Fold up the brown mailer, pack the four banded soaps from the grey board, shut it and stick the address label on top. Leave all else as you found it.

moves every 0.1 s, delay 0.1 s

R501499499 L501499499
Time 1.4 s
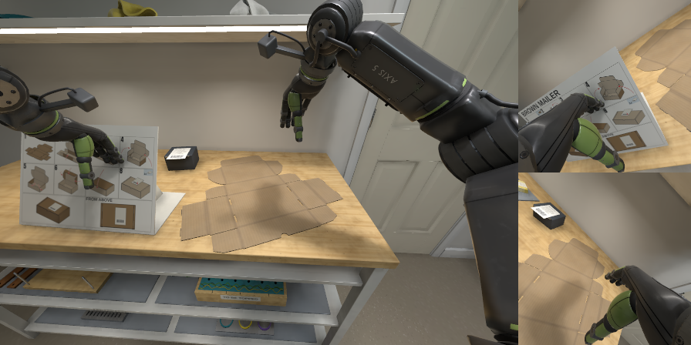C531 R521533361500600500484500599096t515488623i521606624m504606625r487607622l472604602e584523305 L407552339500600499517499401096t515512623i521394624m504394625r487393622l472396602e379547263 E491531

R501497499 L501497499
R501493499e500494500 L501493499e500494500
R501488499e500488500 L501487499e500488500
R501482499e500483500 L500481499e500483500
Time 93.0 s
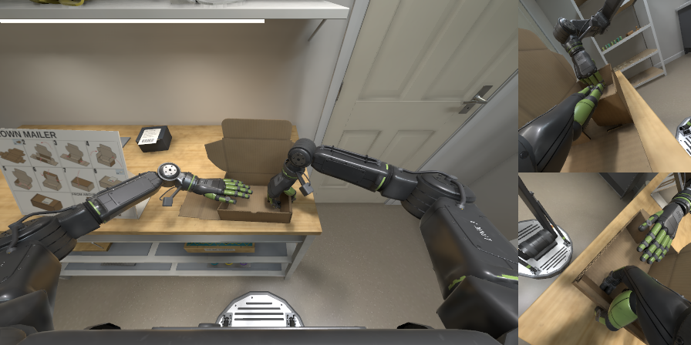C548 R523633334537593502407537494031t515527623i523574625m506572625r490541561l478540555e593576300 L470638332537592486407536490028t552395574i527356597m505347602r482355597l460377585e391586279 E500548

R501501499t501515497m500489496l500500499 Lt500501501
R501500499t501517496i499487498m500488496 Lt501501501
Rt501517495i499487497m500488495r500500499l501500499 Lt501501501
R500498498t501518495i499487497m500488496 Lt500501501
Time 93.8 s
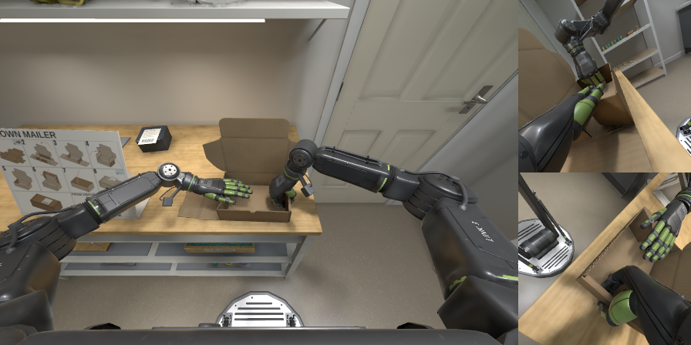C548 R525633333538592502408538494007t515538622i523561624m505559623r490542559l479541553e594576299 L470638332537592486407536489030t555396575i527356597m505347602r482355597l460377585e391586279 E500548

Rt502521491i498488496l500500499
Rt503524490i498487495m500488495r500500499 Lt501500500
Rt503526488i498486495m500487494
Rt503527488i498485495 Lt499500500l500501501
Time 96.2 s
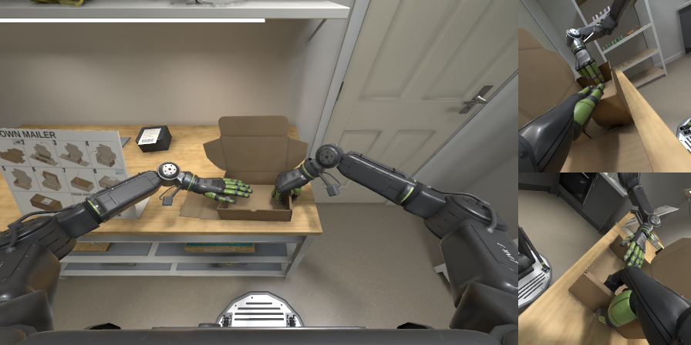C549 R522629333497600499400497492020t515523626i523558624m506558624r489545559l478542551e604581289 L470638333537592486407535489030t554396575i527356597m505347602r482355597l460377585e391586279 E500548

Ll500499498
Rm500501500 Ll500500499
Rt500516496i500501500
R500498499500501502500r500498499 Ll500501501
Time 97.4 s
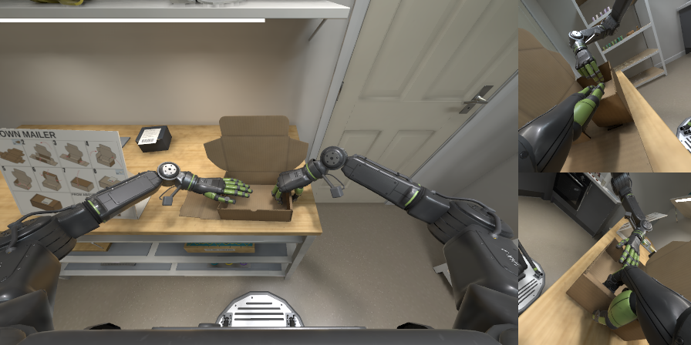C549 R522629333489599499401489493024t516520626i523559624m506559624r489545561l479541552e606583287 L470638333537592486407535489030t556396574i527356597m505347602r482355597l460378585e391586279 E500548

Rt500520496 Lt500500501l500501501
R500500499t501526494i500497499m500497499 Lt499500501
R500503499t502533491i499494498m500494498 Lt497500501l500500501
R500505499500501503500l500500499 Lt495499500
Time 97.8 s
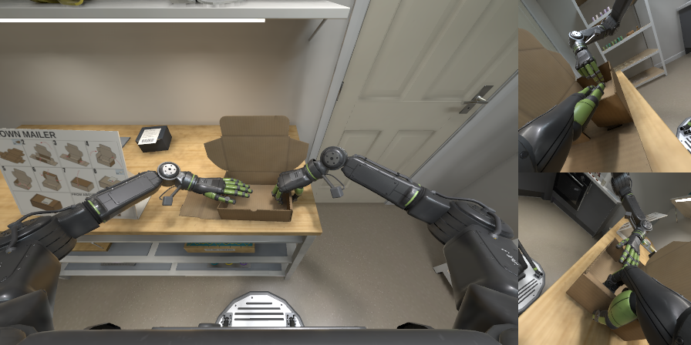C548 R522629333489599499401489493022t516520626i523557624m506557623r489545561l479541552e606583287 L470638333537592486407535489030t555396574i527356597m505347602r482355597l460379586e391586279 E500548

R500505500r500499498 Lt498499500
R500505500l500500499 Ll499498499
R500505499r500499499l500500499 Lt500500501
R500506499r500499499 Lt500501500l500499499
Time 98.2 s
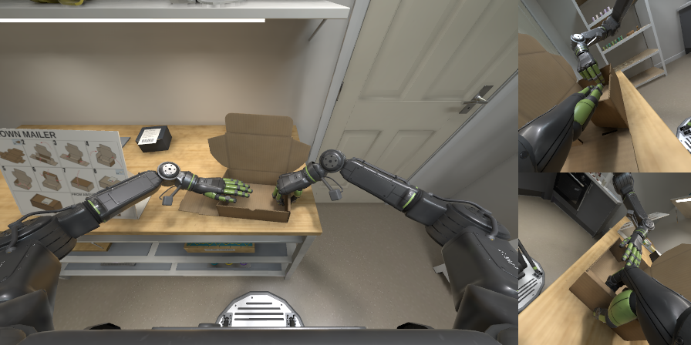C548 R522632334488599500401488493014t516524626i522553622m506553622r489546560l478542551e606585286 L470638333537592486407535489028t551395574i527356597m505347602r482355597l460377585e391586279 E500548

R500508499 Lt499500500
R501511499 Lt499500500l501500500
R501513498 Ll500500499
R500514498
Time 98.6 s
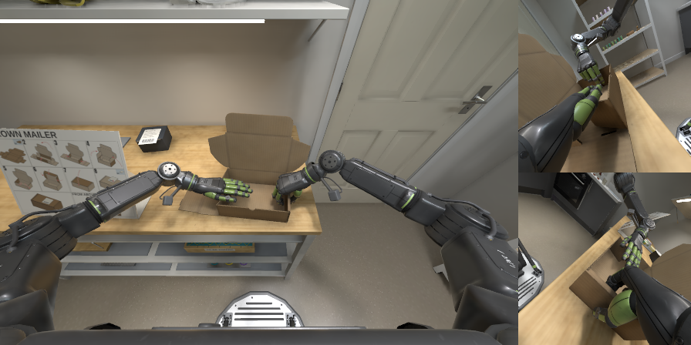C548 R522632335489599501401489493013t517525625i522553622m506553622r489547560l478543550e605585287 L470638333537592486407535489028t549394574i527356597m505347602r482355597l460378586e391586280 E500548

Lt500500501
Rr500498499
hold
Lt501501500
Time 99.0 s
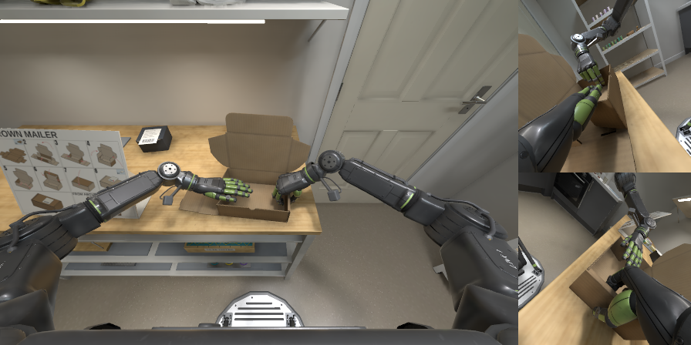C548 R522633335489599502401490493013t517525625i522553622m506553622r489546560l478543550e605585288 L470638333537592486407535489028t549394574i527356597m505347602r482355597l460377585e391586280 E500548

Lt502501500
hold
Lt501500500
R501516498
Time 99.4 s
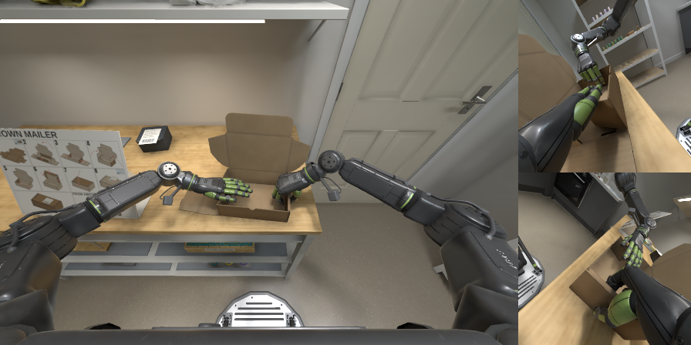C548 R522633335490599502401490493013t517525625i522553622m506553622r489546560l478543550e605585288 L470638333537592486407535489028t550394574i527356597m505347602r482355597l460377585e391586280 E500548

R501517498
R501518497 Lt501501501
R500519497
R501519497 Lt502501501
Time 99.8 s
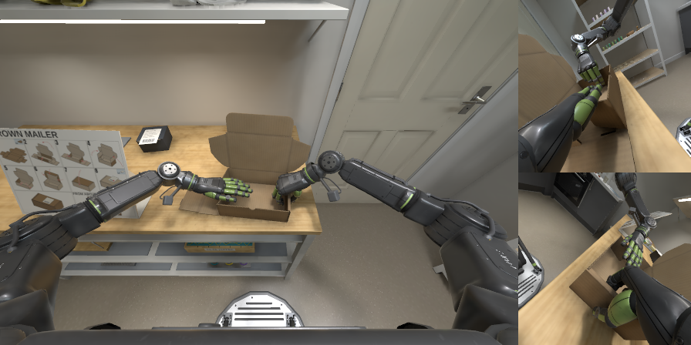C548 R522633335490599503401490492013t518525625i522553622m506553622r489546559l478543549e605585288 L470637333537592486407535489028t549394574i527356597m505347602r482355597l460377585e391586280 E500548

R501519497
Rr500498499
Lt502501500
Lt503502500
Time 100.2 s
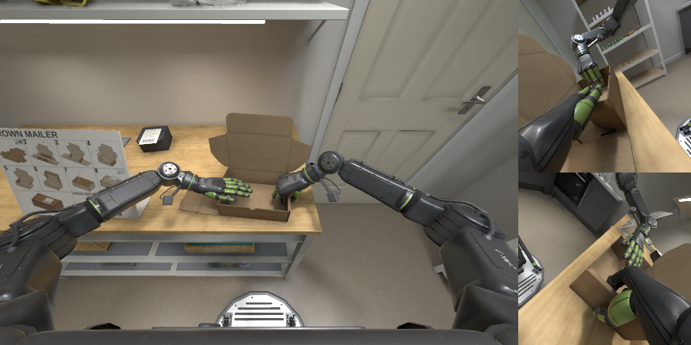C548 R522633335490599503401490492013t518525625i522553622m506553622r489546559l478543549e605585288 L470637334537592486407535489028t551395575i527356597m505347602r482355597l460377585e391586280 E500548

hold
Lt504502500
hold
Lt503501501
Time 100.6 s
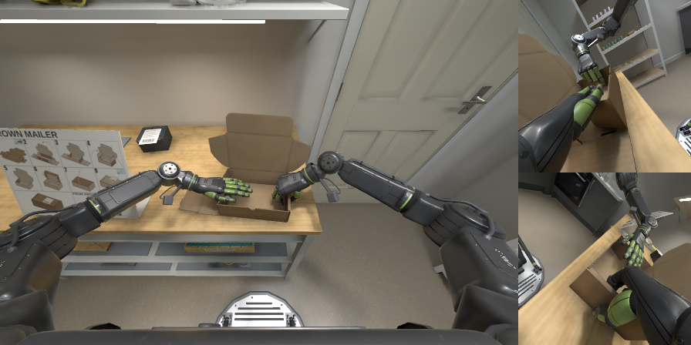C548 R522633335490599503401490492013t518525625i522553622m506553622r489546559l478543549e605585288 L470637334537592486407535489029t552396574i527356597m505347602r482355597l460377585e391586280 E500548

Lt504501501
Lt501500500
Lt498499500
Lt496499500
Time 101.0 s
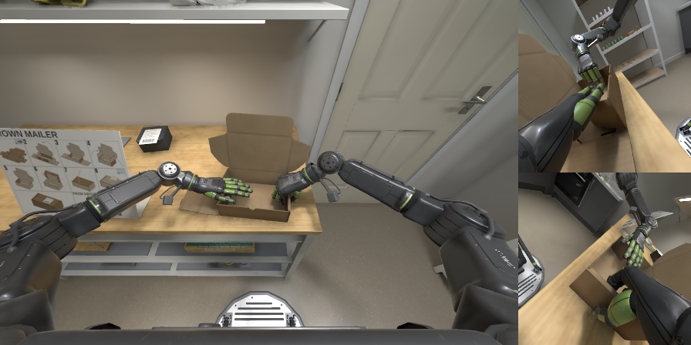C548 R522633335490599503401490492013t518525625i522553622m506553622r489546559l478543549e605585288 L470637333537592486407535489029t554396574i527356597m505347602r482355597l460377585e391586280 E500548

Lt496499500
Lt499500500
hold
Lt500500501
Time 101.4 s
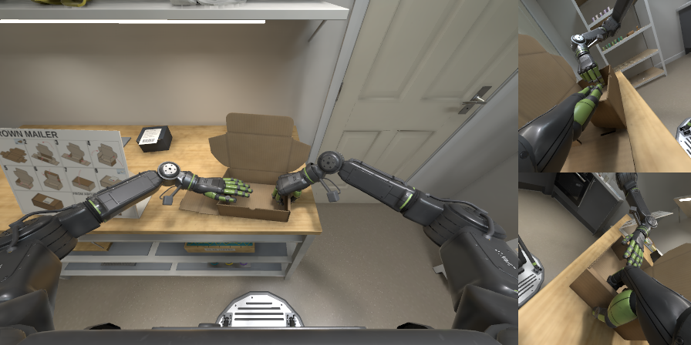C548 R522633335490599503401490492013t518525625i522553622m506553622r489546559l478543549e605585288 L470637333537592486407536489028t551395574i527356597m505347602r482355597l460377585e391586280 E500548

hold
Rr501498499
hold
Lt500501501
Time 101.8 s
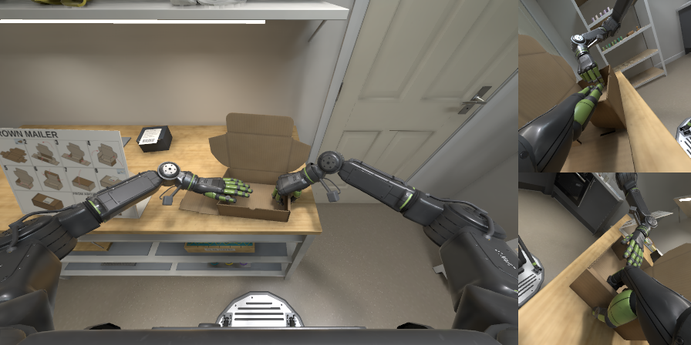C548 R522633335490599503401490492013t518525625i522553622m506553622r489546559l478543549e605585288 L470637333537592486407536489028t552395574i527356597m505347602r482355597l460377585e391586280 E500548

hold
hold
Lt499500500
hold
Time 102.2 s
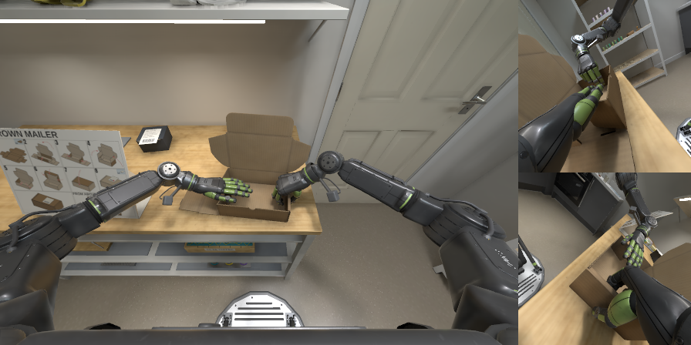C548 R522633335490599503401490492013t519525625i522553622m506553622r490546559l478543549e605585288 L470637333537592486407536489029t551395575i527356597m505347602r482355597l460377585e391586280 E500548

Lt498499500
hold
hold
hold
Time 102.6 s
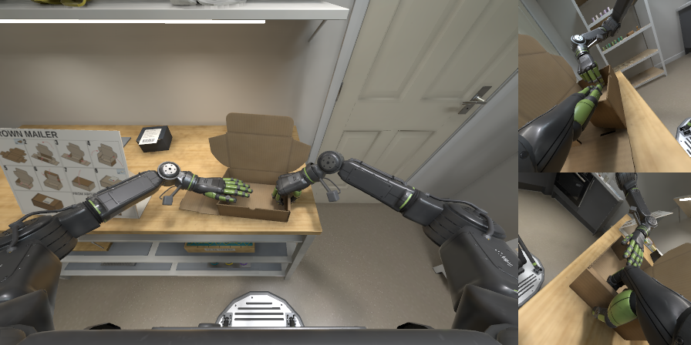C548 R522633335490599503401490492013t519525625i522553622m506553622r490546559l478543549e605585288 L470637333537592486407536489028t550394574i527356597m505347602r482355597l460377585e391586280 E500548

Lt501501500
hold
Lt502501500
hold
